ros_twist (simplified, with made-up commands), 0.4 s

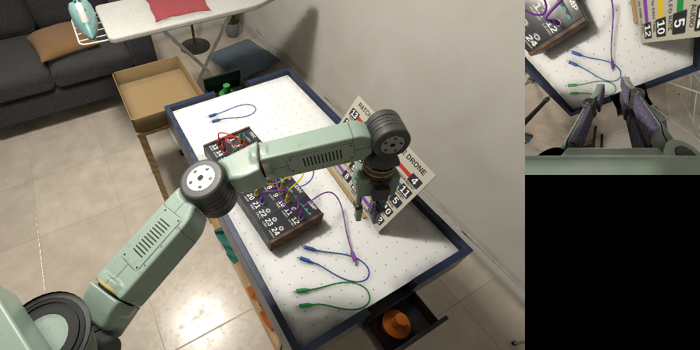R 837 -224 981, -3 -12 -99, 72 -69 6, 26. Base. Camera 348 -314 1660, 47 41 -78, 66 -75 0

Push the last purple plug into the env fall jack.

twist: {linear: {x: 0.008, y: -0.014, z: -0.259}, angular: {x: 0.01, y: 0.14, z: 0.30}}
gripper: {position: 0.026}
cmd_vel: {linear: {x: 0.000, y: 0.000}, angular: {z: 0.000}}
